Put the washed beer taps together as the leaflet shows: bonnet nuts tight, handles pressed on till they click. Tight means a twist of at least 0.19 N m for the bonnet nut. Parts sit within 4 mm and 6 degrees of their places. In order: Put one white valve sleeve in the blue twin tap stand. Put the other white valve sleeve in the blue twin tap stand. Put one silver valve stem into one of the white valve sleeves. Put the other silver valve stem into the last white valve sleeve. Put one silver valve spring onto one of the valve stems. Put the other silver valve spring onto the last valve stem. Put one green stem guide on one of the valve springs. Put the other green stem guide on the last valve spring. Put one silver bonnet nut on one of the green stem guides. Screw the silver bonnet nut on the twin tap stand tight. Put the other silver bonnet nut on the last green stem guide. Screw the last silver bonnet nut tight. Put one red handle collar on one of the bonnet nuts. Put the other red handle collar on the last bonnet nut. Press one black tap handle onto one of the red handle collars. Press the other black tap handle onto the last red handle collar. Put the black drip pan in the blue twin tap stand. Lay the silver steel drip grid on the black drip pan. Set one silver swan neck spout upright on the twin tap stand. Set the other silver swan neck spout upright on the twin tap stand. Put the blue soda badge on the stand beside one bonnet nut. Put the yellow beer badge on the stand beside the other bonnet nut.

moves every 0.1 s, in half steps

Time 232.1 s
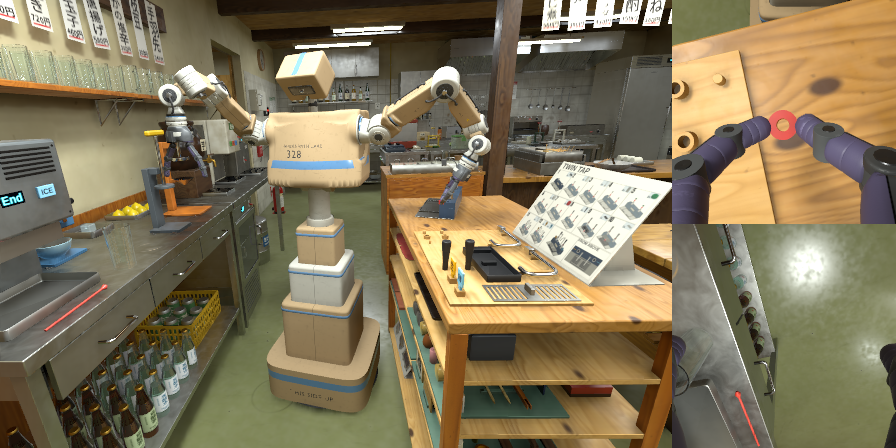C517 R373539530500600500596500472126t500426646i500574647e385473584 L599579576452587513527500596015t500516646i500484647e591477562

L541456559500536500500
L538458556500534500500t500494498
L536460554502534500500
L537460552502534500500
L537460552500534500500
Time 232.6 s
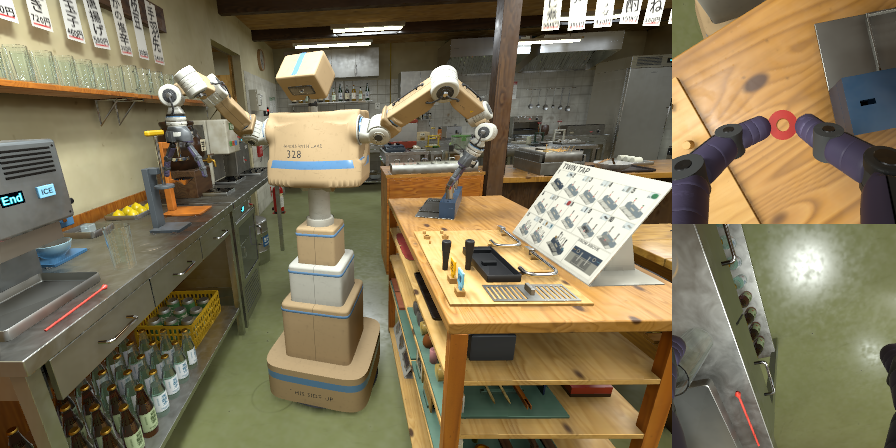C517 R373539530500600500596500472126t500426646i500574647e385473584 L610569590459587528557501582015t500516646i500484647e589477561

L538458554500536500500
L540458557500536500500t500495498i500508497
L541458559502534498500i500507498
L544454564502534498500i500508497
L546450568500532500500i500507498
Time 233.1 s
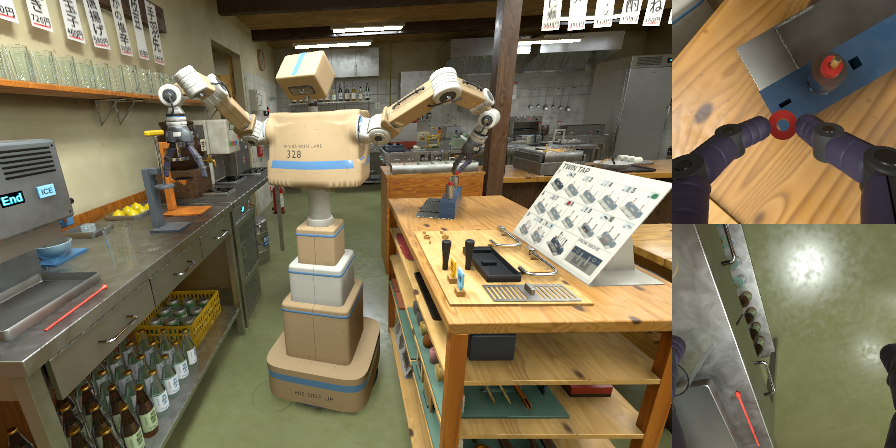C517 R373539530500600500596500472126t500426646i500574647e385473584 L623557607470587540580500559015t500516646i500484647e590478560

L546450568500528500500i500508497
L541456559500520498500i500509497
L533464549500514498500t500494498i500510497
L522474535502508500500
L515482525502504500500t500495498i500508497
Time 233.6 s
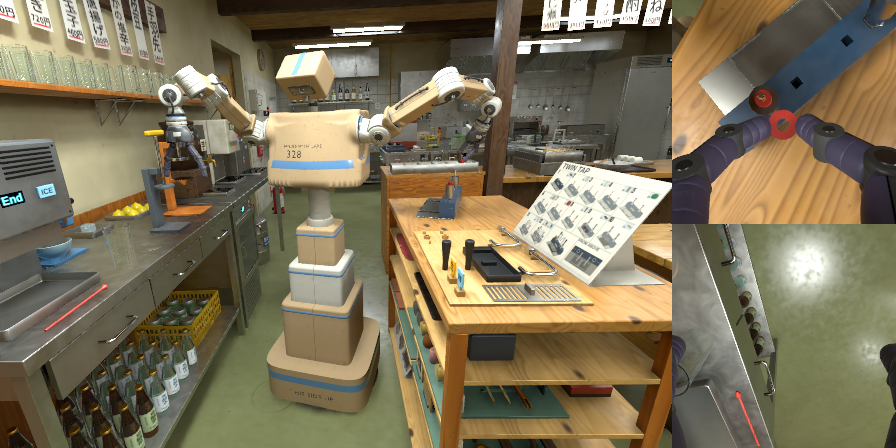C517 R373539530500600500596500472126t500426646i500574647e385473584 L632548620476587544588501547015t500516646i500484647e594477567

L507490514t500496499i500506498
hold
hold
hold
B498501504
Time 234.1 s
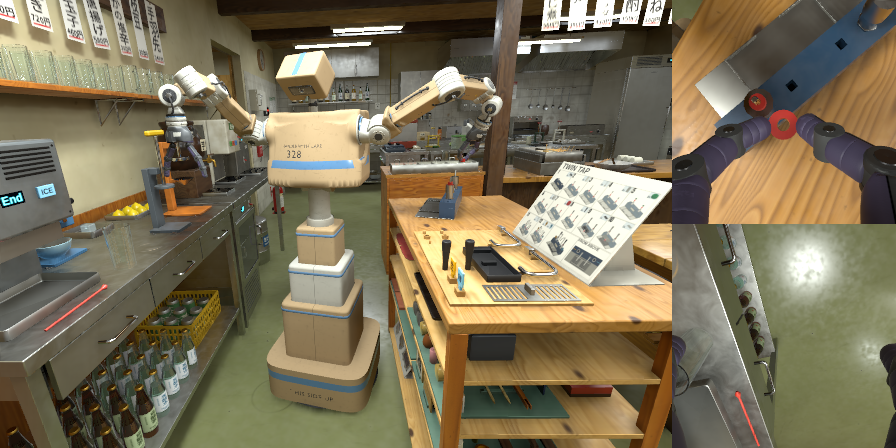C517 R373539530500600500596500472126t500426646i500574647e385473584 L633547621477587544588500547016t500516647i500484647e595477569

B491504518
B483508535
B476511550
B473513557
B473513557
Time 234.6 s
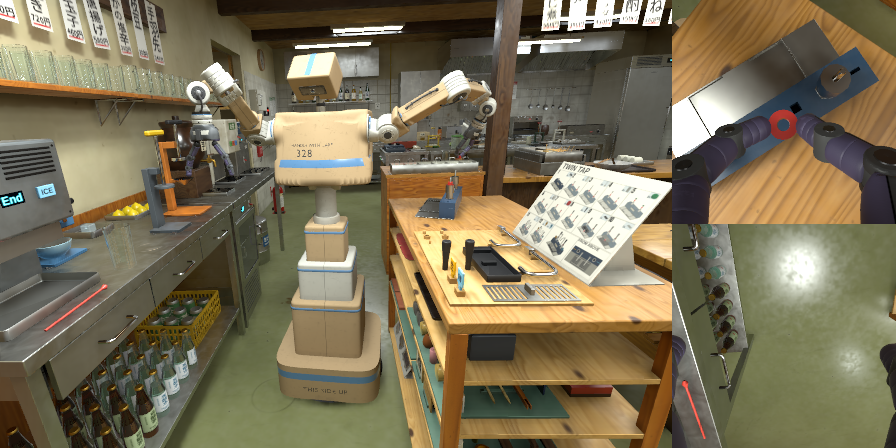C517 R399538524500600500599500488126t500426646i500574647e399473580 L640548657469587539579500561016t500516647i500484647e609477595

B475511551
B482508537
B492504518
hold
hold
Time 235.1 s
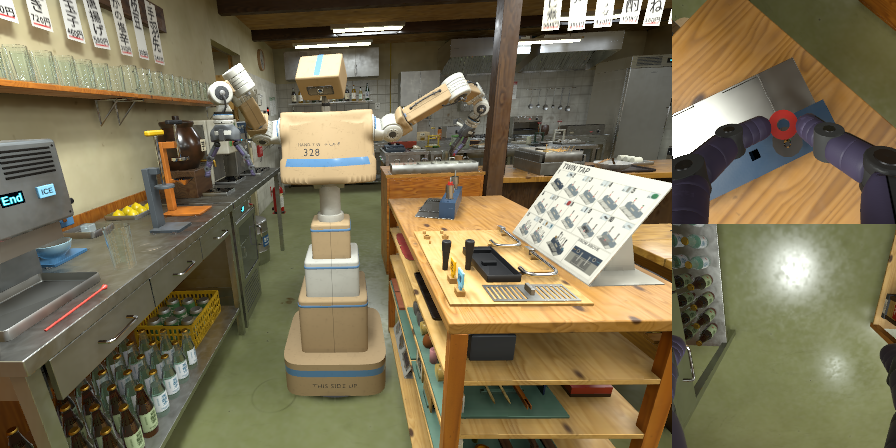C517 R412539523500600500600500497126t500426646i500574647e410473578 L640547676466587537574500568016t500516647i500484647e617477616

hold
hold
hold
hold
hold
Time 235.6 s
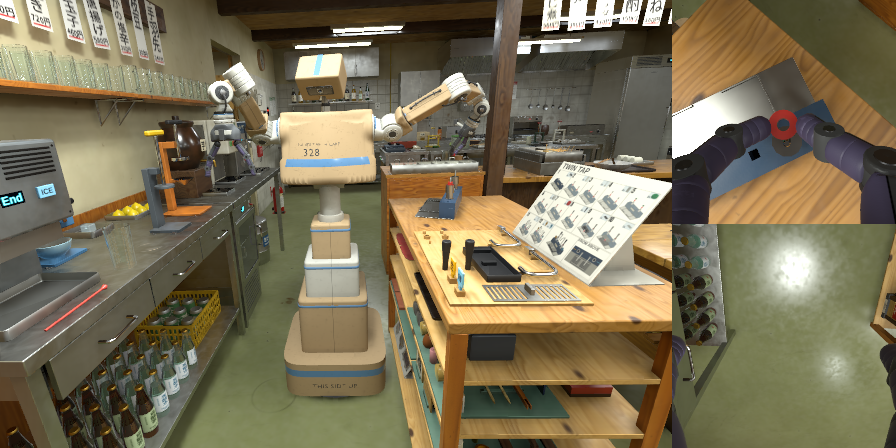C517 R412539523500600500600500497126t500426646i500574647e410473578 L641547676466587537574500568016t500516647i500484647e617477616

hold
hold
L499516506
L498536508
L499544506
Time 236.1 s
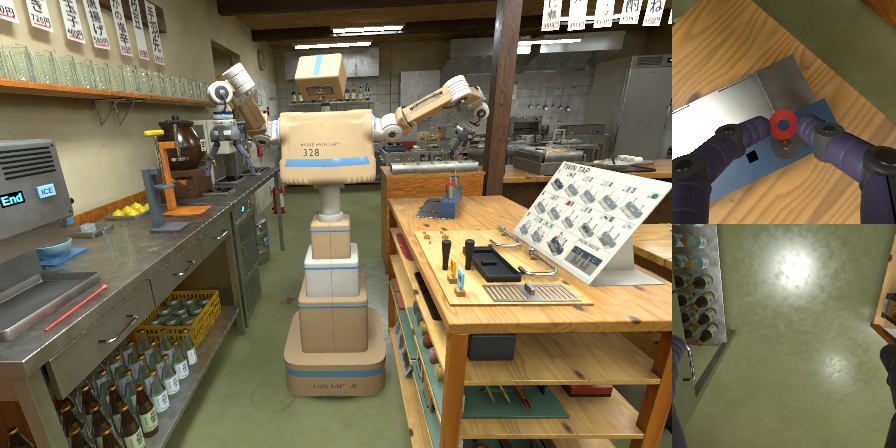C517 R412539523500600500600500497126t500426646i500574647e410473578 L641553676466587537574500568016t500516647i500484647e618480616

L499540506
L497532505
L495522503
L498508502
hold
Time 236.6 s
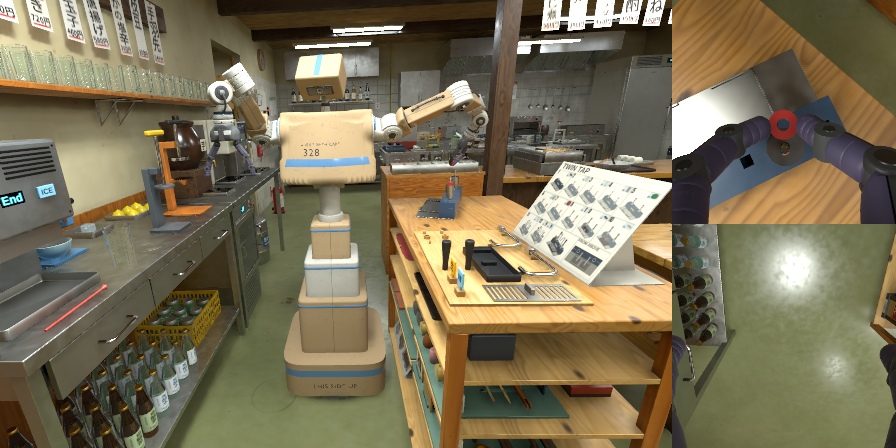C517 R412539523500600500600500497126t500426646i500574647e410473578 L641559677466587537574500568016t500516647i500484647e621484615

hold
hold
hold
L499498504
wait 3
L508502489
L516510479
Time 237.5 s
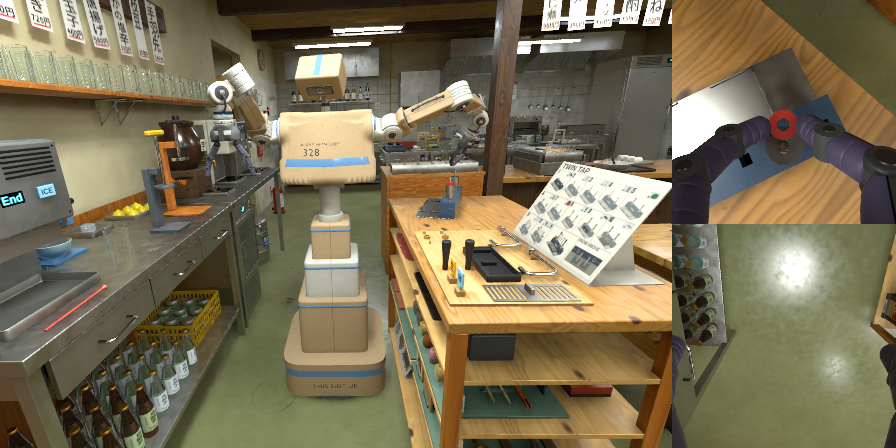C517 R412539523500600500600500497126t500426646i500574647e410473578 L642560676466587537574500568016t500516647i500484647e621484615

L512516482
L505518493
L500518498
L498518502
L497526504
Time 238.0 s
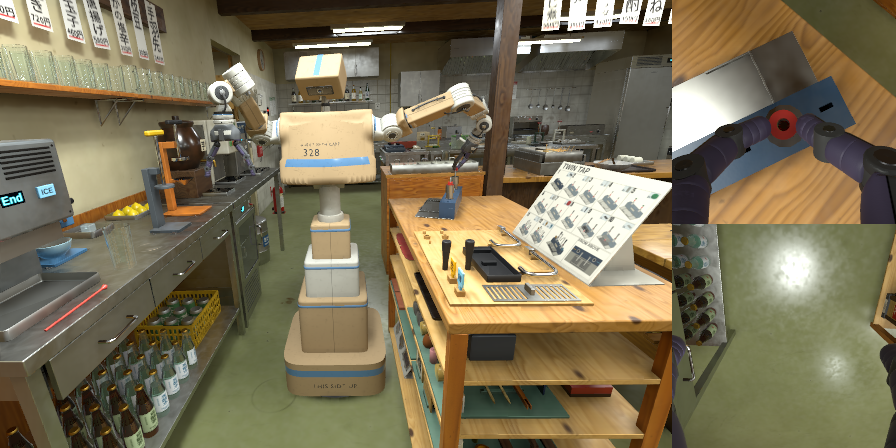C517 R412539523500600500600500497126t500426646i500574647e410473578 L644565673466587537574500568016t500516647i500484647e622487615

L498532502
L500526502
L500518502
L498508502500502498500
hold
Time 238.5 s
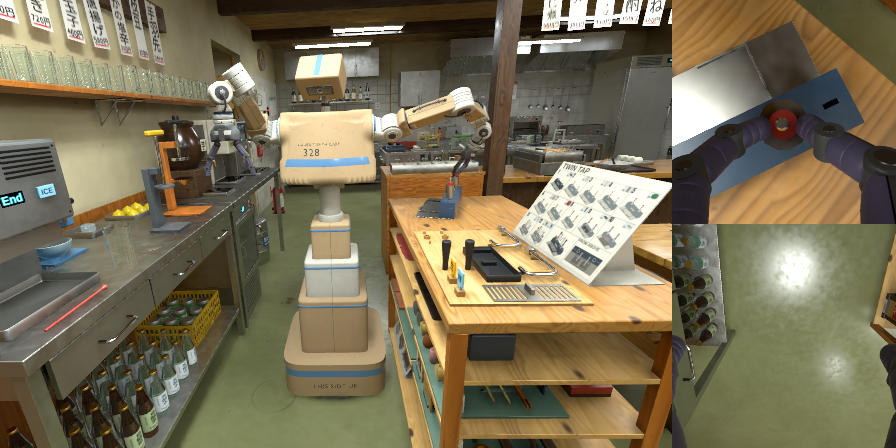C517 R412539523500600500600500497126t500426646i500574647e410473578 L644572673467587537574500567016t500516647i500484647e623491615

hold
hold
Lt500497499i500504499
Lt500499500i500502500
Lt500501500i500499500
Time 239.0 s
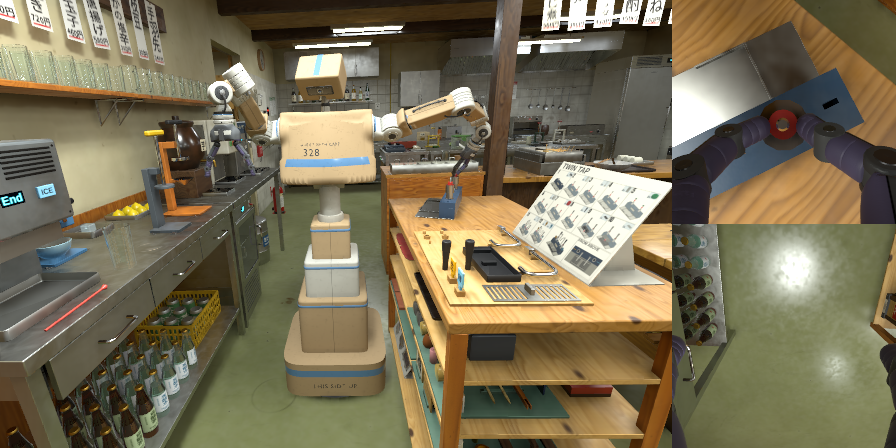C517 R412539523500600500600500497126t500426646i500574647e410473578 L644572673467587537574500567017t500517647i500483647e623491614

Lt500503500i500497500
Lt500505500i500495500
Lt500508499i500493499
Lt500505499i500495499
Li500498500
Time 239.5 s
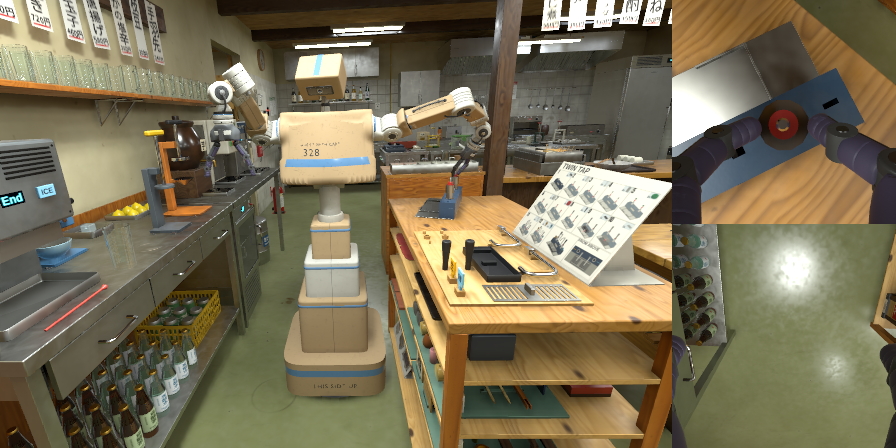C517 R412539523500600500600500497126t500426646i500574647e410473578 L644572673467587537574500567031t500524646i500476647e623491614

hold
hold
L497472504
L496446499t500504500i500495500
L486432479500498502500
L474432456503498505500
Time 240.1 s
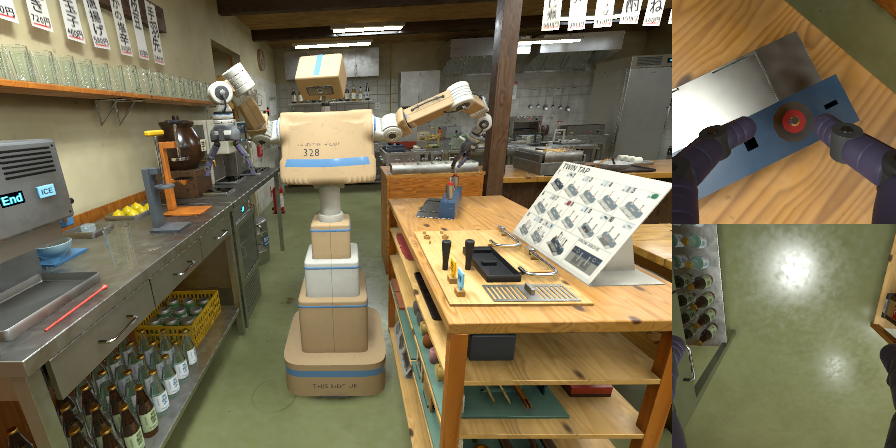C517 R412539523500600500600500497126t500426646i500574647e410473578 L642561670466586537574500567038t500528646i500473647e620485613

L463446431507498507500
L454468413510496510500
L451484407514494513500
L451492407515494515500
L451496407515494517500
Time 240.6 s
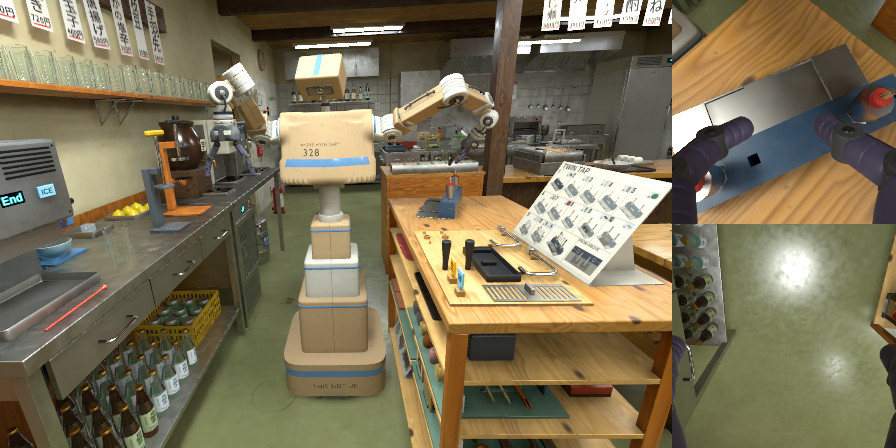C517 R412539522500600500600500497126t500426646i500574647e410473578 L630555645457577546572499570040t500528646i500472647e608480595

L449496408515494517500
L449496406513494517500
L451496409511494515500
L459494420508494510500
L466494436505496507500
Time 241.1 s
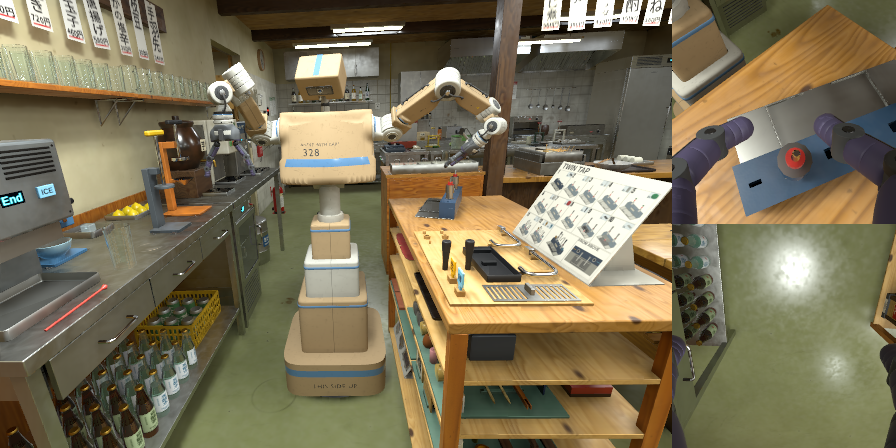C517 R412539522500600500600500497126t500426646i500574647e410473578 L618554621446566552569499572040t500528646i500472647e601475591

L474498456503498505500
L483498474
L489498485
hold
hold
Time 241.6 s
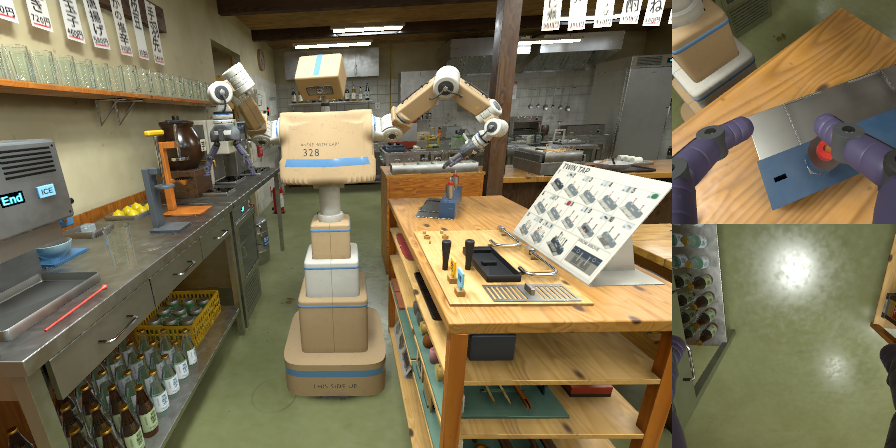C517 R412539523500600500600500497126t500426646i500574647e410473578 L615554615445565553569499573040t500528646i500472647e600473593

hold
hold
hold
B502500499
B506500498
B510500497
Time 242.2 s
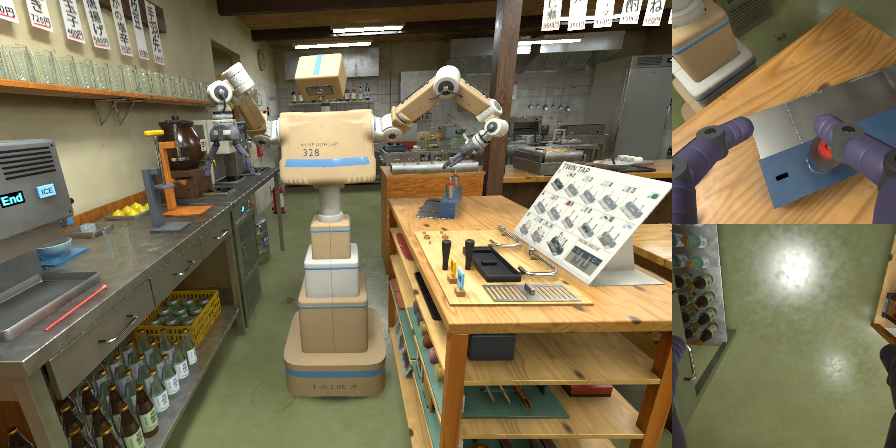C517 R412539522500600500600500497126t500426646i500574647e410473577 L615554614445565553569499573040t500528646i500472647e601473591

B514501496
B518501494
B523500492
L497496504 B527500491
B530501491
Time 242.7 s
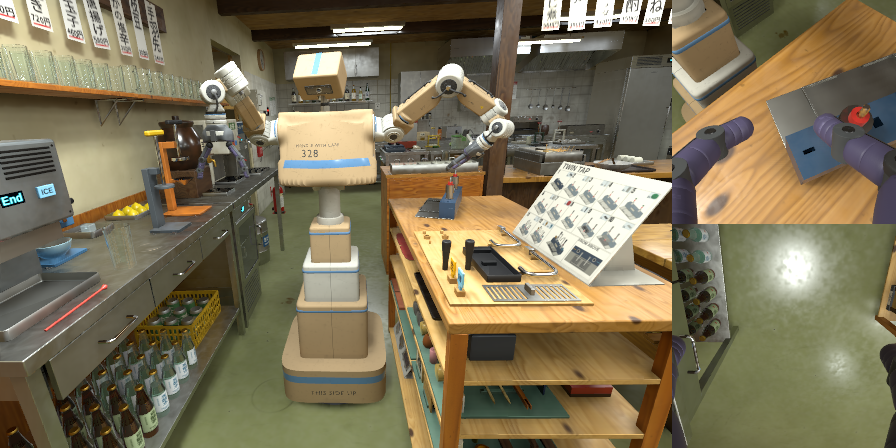C517 R408539513500600500600500494126t500426646i500574647e408473568 L614554600446565554570499571040t500528646i500472647e599473578

B533501490
B536501488
B538501487
B540500487
B543500486
